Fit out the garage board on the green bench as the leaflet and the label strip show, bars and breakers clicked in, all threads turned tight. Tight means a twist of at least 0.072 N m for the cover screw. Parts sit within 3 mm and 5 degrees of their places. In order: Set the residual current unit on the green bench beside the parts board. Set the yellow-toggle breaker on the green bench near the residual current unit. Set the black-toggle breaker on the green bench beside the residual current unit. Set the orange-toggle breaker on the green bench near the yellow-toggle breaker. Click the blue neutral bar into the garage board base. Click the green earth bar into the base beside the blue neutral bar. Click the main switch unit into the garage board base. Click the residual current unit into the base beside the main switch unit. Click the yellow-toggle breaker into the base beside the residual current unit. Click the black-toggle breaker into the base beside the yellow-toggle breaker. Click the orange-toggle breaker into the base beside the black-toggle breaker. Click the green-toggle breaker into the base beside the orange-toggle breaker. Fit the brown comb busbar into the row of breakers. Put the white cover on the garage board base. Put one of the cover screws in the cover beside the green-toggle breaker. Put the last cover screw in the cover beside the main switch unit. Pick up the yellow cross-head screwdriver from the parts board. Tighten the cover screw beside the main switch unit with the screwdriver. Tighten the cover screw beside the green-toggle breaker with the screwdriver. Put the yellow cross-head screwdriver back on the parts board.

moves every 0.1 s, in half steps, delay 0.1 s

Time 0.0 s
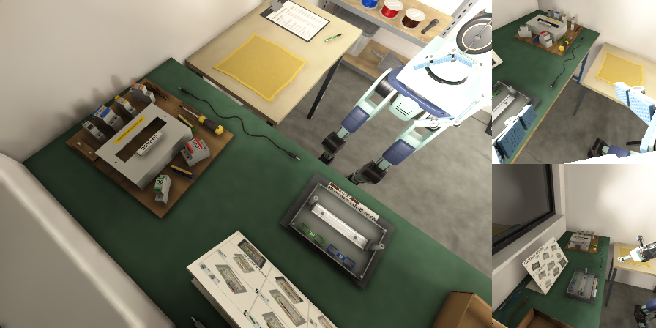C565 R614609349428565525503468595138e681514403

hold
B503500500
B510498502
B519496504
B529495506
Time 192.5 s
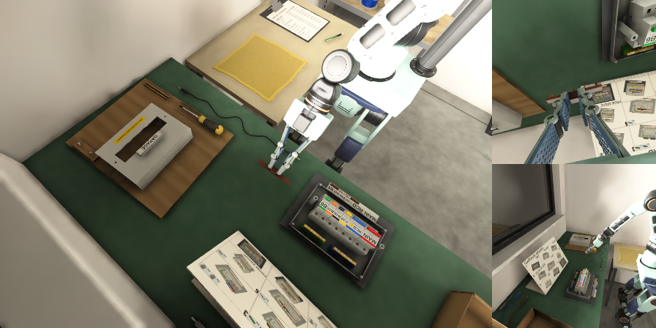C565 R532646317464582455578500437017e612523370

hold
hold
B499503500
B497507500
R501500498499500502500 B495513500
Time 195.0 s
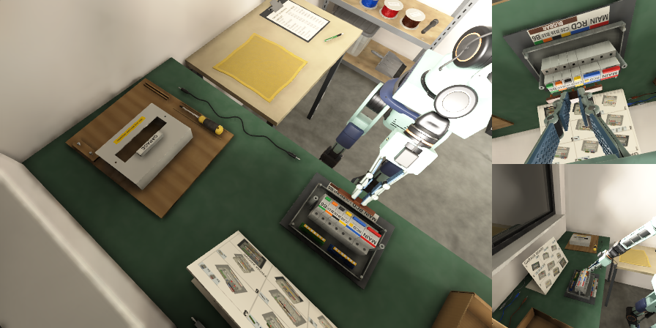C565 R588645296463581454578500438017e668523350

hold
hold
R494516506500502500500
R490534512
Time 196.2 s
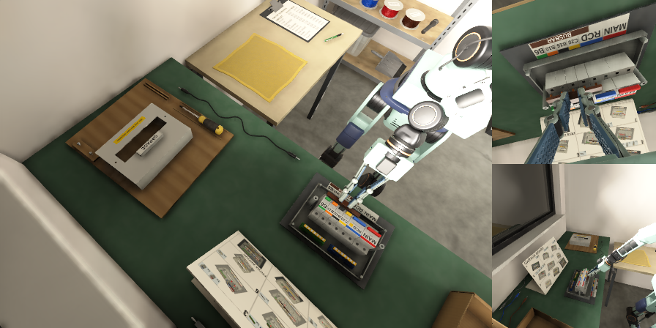C565 R586661298463581455578501437017e666534332

R501502498
R501508498
R500516496
R499518497
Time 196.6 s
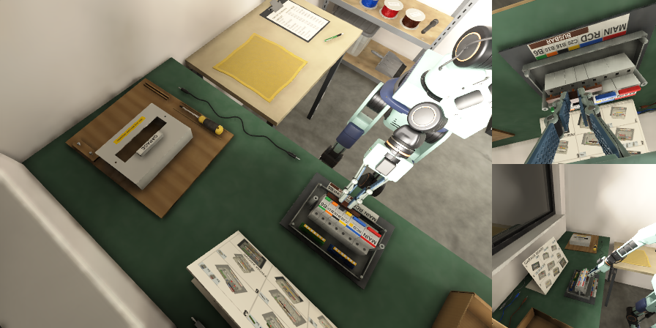C565 R586662297463581455578501437017e666536331

R500516500
R502514501
R500514500
R498508499
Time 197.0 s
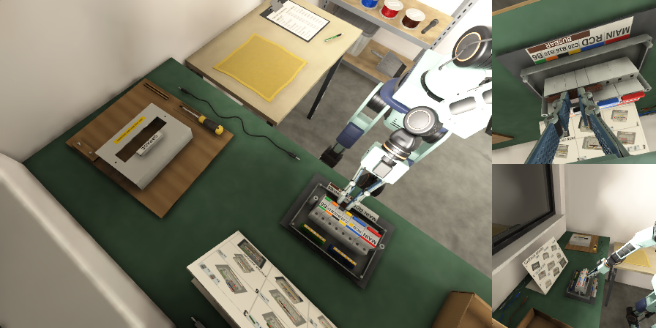C565 R586666297463581455578501437017e666539327

hold
hold
R501500498499500502510
R501500498499500502509
hold
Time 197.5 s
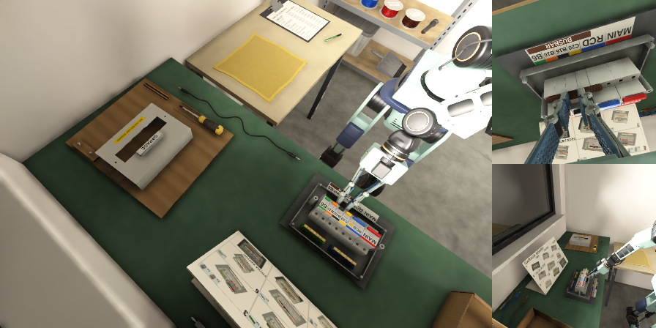C565 R586666297462581455578501437021e666540327

hold
hold
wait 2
R500476500
R500450500
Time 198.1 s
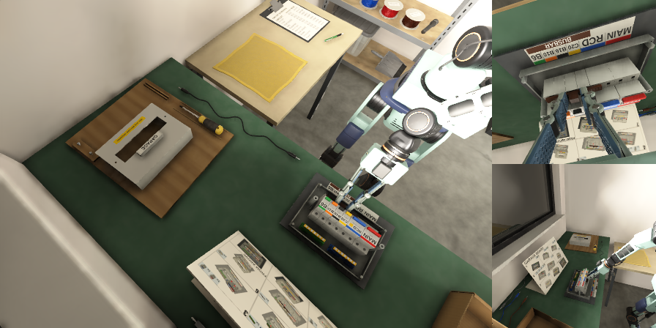C565 R586666297462581455578501437026e667538328

R498426503503498499500
R492418509508492503500
R480428520515480510500
R468446532525468516500
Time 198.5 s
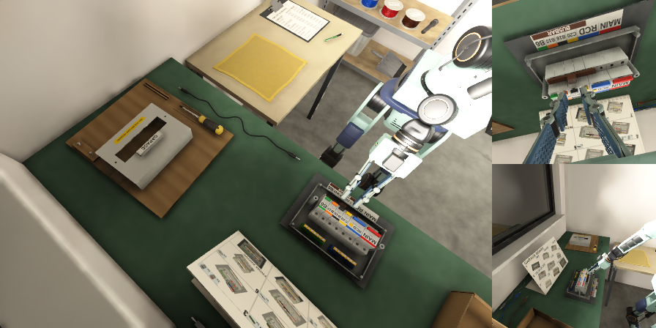C565 R586652298463582456579503439026e667528342

R461462539530462519500
R459470542531460518500
R459470542532458516500
R460472543534458517500
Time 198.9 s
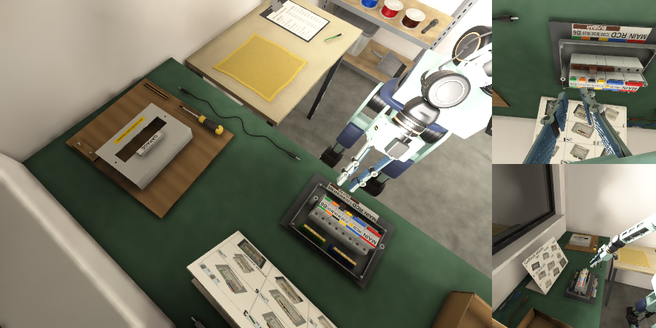C565 R576641307463586464591526469026e666523350

R454474549534458517500e497504491
R447476556532458516540e487506491
R432480568532458516540e473506497
R423484579530460517540e460506503
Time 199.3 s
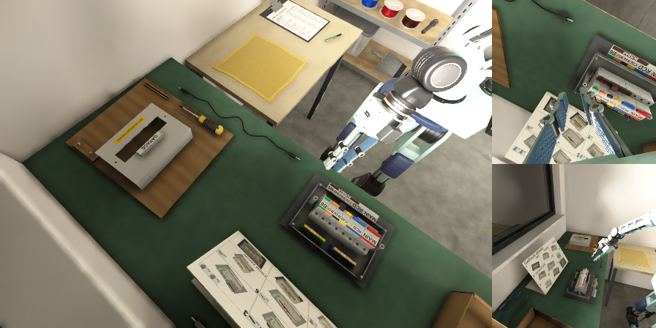C565 R568636316462588472592540502027e665524349

R416488586528466516540
R416492591526470515540
R422494585525472513540
R430496576521476511536e452512505
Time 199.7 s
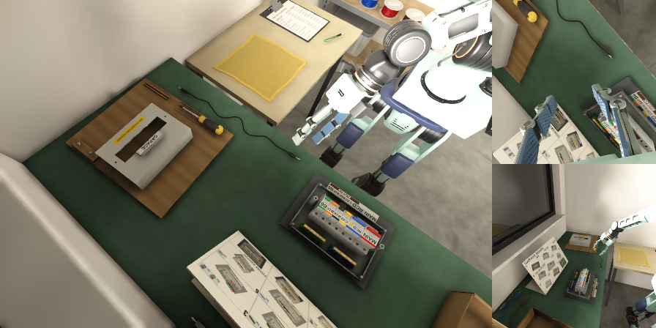C565 R548633337458589482580545539085e651526351

R443498559516482508500e460514500
R460500541511488505500e470510502
R477500525507494504500e483506501
R484500518505496503500
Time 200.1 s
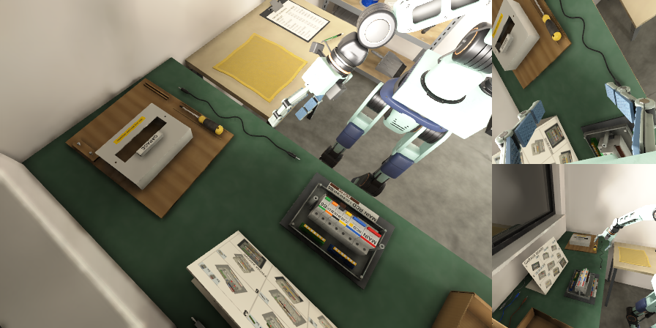C565 R537633348456589486572544553114e644528352

R479500522506494502500
R467504536510492499500
R453512555517488496500
R438522570522482492500
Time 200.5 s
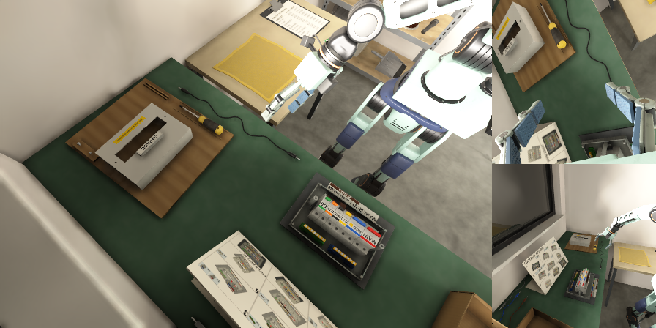C565 R532633353456589489570542558114e640530352

R430538579527478484500e405568489
R430550579530480476500
R440550568527482472500
R454544556522486476500
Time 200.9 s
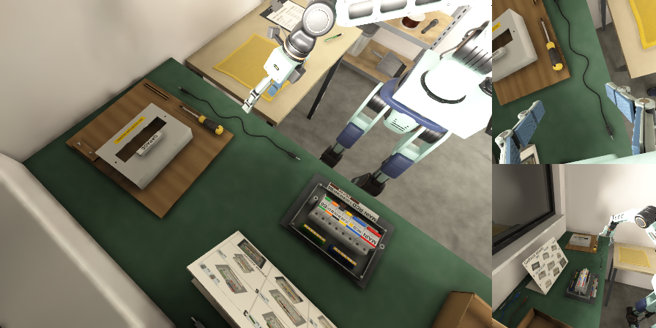C565 R518640369468595501563520574114e621544350

R467532543516490482500
R477522525510492488500
R488510511
hold
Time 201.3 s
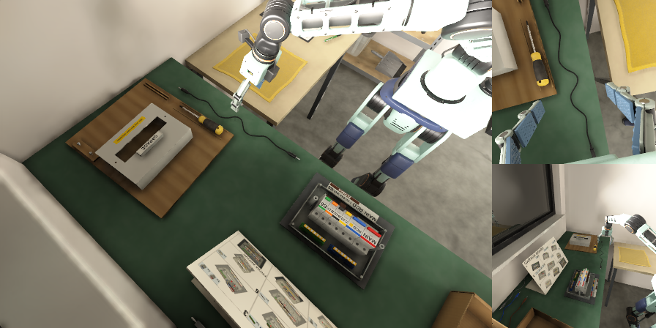C565 R510648379484598512558500581114e605559354

hold
hold
hold
hold
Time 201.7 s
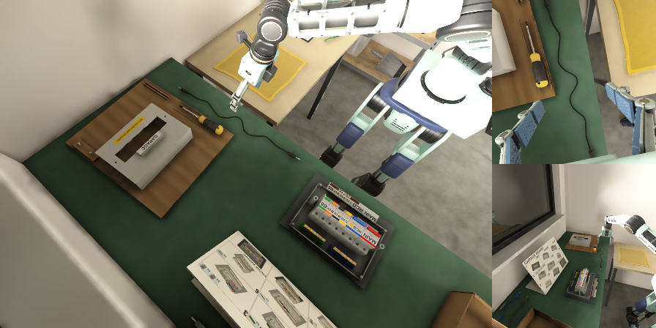C565 R510648379483598512558500581114e605559354

R498498499
hold
hold
R499500502
hold
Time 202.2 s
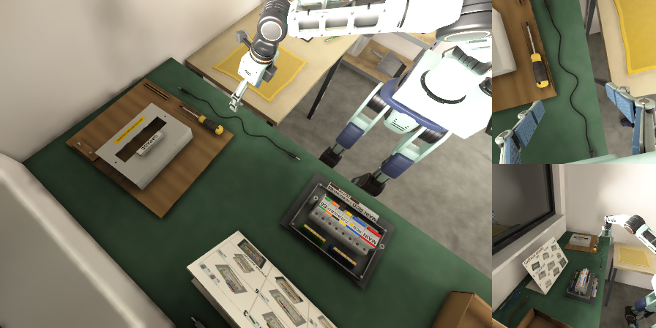C565 R510648379483598512558500581114e605559354

hold
B502499500
B509496500
B520491499
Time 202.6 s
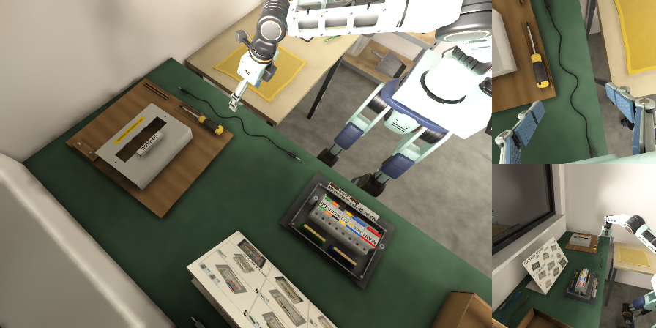C565 R509648379483598512558501581114e605559354

B531486499
R497504498501500498500 B540482499
B547478499
B553475499
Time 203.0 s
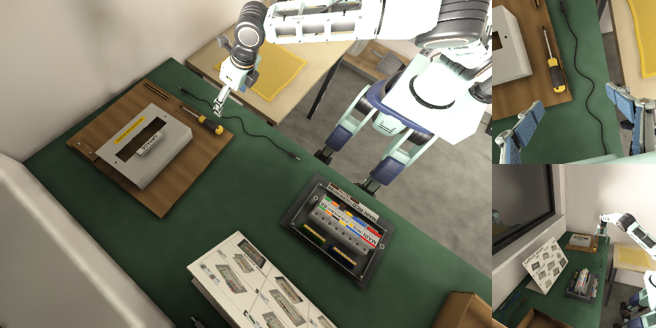C565 R495648372483598512558500581114e593559348

B557474498
R500500500 B560473498
B559473498
B559473499
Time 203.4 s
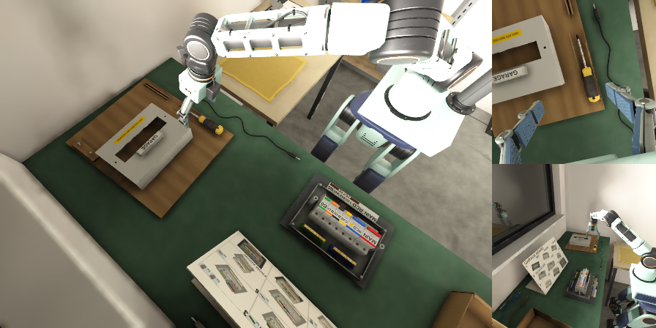C565 R467648360483598512559500581114e562559334

B555475499
B551477499
B544480499
B536483499
